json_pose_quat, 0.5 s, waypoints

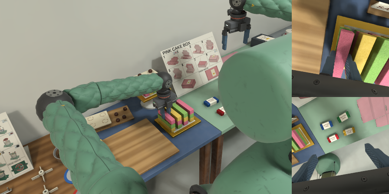R 791 -462 1142, 0 0 -100, 0 -100 0, 110. L 778 -64 864, 0 0 -100, 19 -98 0, 23. Camera -81 269 1642, 79 -22 -58, -35 -93 -12
{"right": {"position": [0.791, -0.462, 1.142], "rotation": [0.002, -1.000, 0.000, -0.002], "gripper": 0.110}, "left": {"position": [0.778, -0.064, 0.864], "rotation": [0.001, -0.995, -0.095, -0.001], "gripper": 0.023}}

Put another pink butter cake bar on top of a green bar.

{"right": {"position": [0.791, -0.462, 1.143]}, "left": {"position": [0.778, -0.063, 0.861], "rotation": [-0.002, -0.995, -0.097, -0.001], "gripper": 0.030}}
